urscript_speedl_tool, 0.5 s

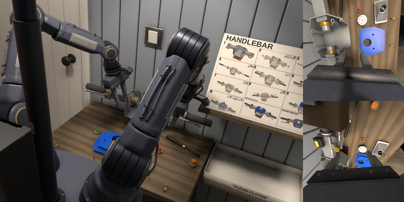R 146 650 1010, -19 94 29, -19 26 -95, 84. L -80 634 1110, 26 96 7, -58 21 -79, 43. Base. Camera 850, 4 50 86, 100 -9 0

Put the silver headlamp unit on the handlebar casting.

speedl(in_tool([-0.008, 0.074, 0.012, 0.14, -0.21, -1.27]), a=5) # right
rq_move(59) # right
speedl(in_tool([0.098, 0.043, 0.001, 0.21, 0.15, -1.23]), a=5) # left
rq_move(156) # left
set_base([0.000, 0.000, 0.000])
